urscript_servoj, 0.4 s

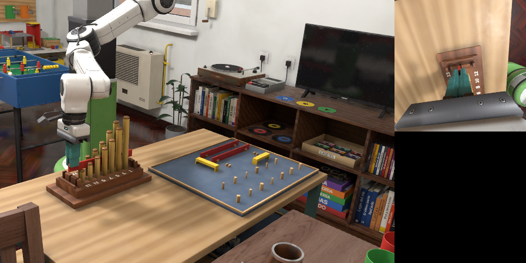R joints 96 65 -93 72 65 -79 -111, 594 -558 113, 0 -4 -100, -100 0 0, 5. Torso joints 542. Base. Camera 1621 -1225 658, -61 72 -33, 74 66 8
servoj([1.6803, 1.1395, -1.6237, 1.2573, 1.1320, -1.3774, -1.9403])
rq_move(242)
set_torso([0.542])
set_base([0.000, 0.000, 0.0000])

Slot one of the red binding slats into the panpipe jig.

servoj([1.6649, 1.1475, -1.6489, 1.2263, 1.1532, -1.3540, -1.9545])
rq_move(255)
